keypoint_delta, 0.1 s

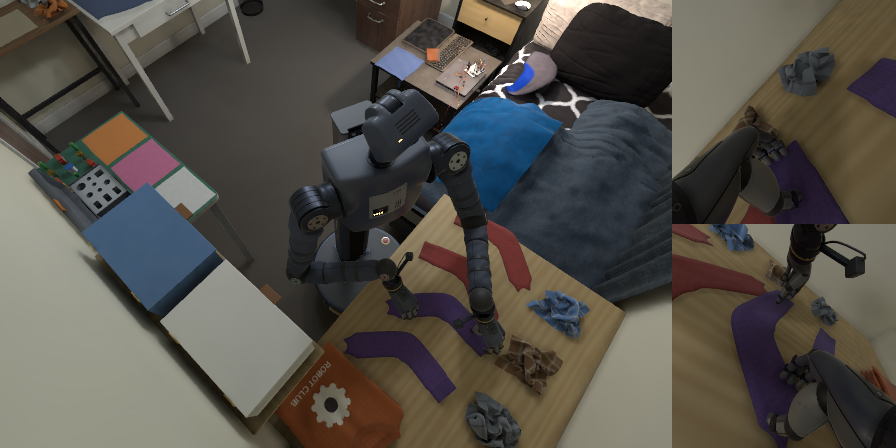R 212 1308 310, 0 100 0, 68 0 -73, 50, tips 15 15 124, 21 79 125, 4 80 125, -12 80 122, -28 82 109. L 464 1309 179, 0 100 0, -54 0 84, 50, tips 15 -14 124, 21 -79 126, 4 -80 125, -12 -80 122, -28 -82 109. Base. Camera 1310, -3 90 44, 100 3 0

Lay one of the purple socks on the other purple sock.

R499505501498501503504500496t500500500i500500500m500500500r500500500l500500500 L500505500503500496498499503t500501500m500500500r500500500l500500500 B500500500
